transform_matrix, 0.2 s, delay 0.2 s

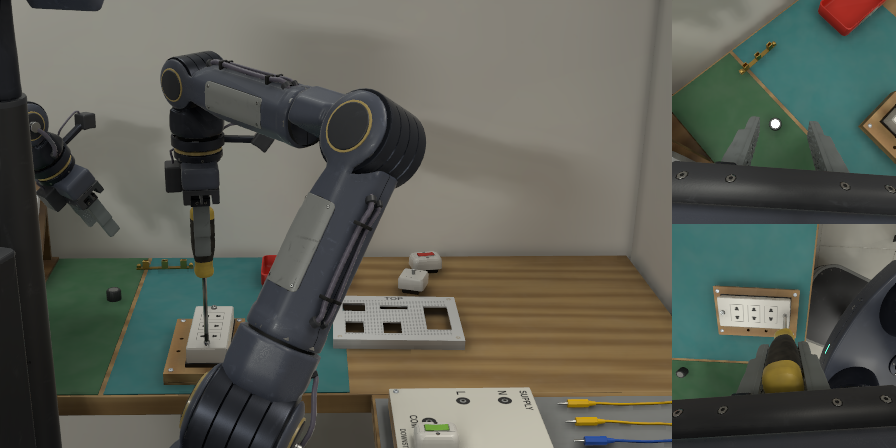R 351 -17 205, 1 1 -100, -88 -47 -1, 29. L 511 240 144, 49 -25 -84, -45 -89 0, 50. Base. Camera -839 -609 726, 89 30 -35, 32 -95 0
right matrix: 0.468 -0.883 0.013 0.351 -0.884 -0.468 0.008 -0.017 -0.001 -0.015 -1.000 0.205; gripper: 0.029
left matrix: 0.745 -0.453 0.490 0.511 -0.380 -0.891 -0.247 0.240 0.549 -0.002 -0.836 0.144; gripper: 0.050
base: 0.000 0.000 0.000

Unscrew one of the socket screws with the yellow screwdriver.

right matrix: 0.992 -0.126 0.005 0.351 -0.126 -0.992 0.024 -0.017 0.002 -0.024 -1.000 0.204; gripper: 0.000
